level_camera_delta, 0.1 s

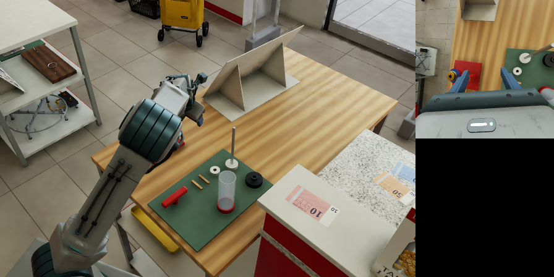R -58 828 925, 9 88 47, 82 20 -53, 72. Camera 1044, 0 71 71, 100 0 0

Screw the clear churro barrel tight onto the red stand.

R533499459488513508500
